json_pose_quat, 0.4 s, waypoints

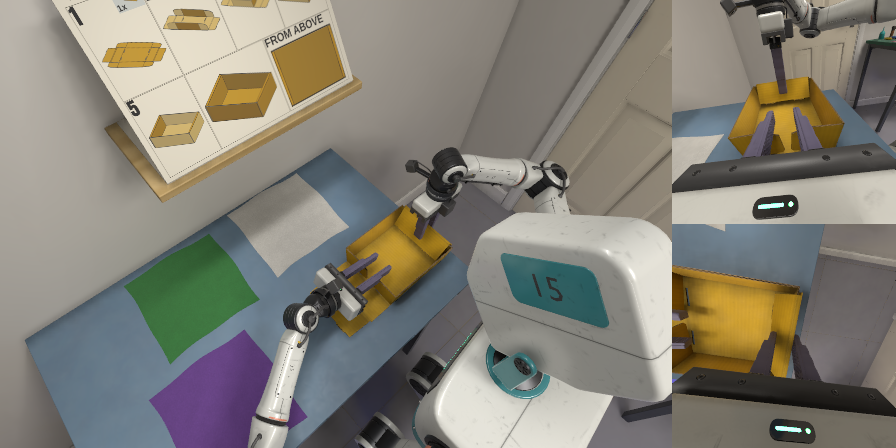R 392 -267 50, 0 2 -100, -9 -100 -2, 28. L 407 -97 65, -8 -96 -26, -100 9 0, 35. Base. Camera 183 332 969, 36 -41 -84, -73 -69 2
{"right": {"position": [0.392, -0.267, 0.050], "rotation": [0.009, -0.999, 0.044, 0.000], "gripper": 0.028}, "left": {"position": [0.407, -0.097, 0.065], "rotation": [0.448, 0.536, -0.586, 0.411], "gripper": 0.035}, "base": [0.000, 0.000, 0.000]}

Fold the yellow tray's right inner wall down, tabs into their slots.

{"right": {"position": [0.392, -0.273, 0.040], "rotation": [0.007, -0.999, 0.044, 0.001], "gripper": 0.011}, "left": {"position": [0.407, -0.098, 0.061], "rotation": [0.450, 0.537, -0.586, 0.408], "gripper": 0.036}, "base": [-0.001, 0.000, 0.000]}
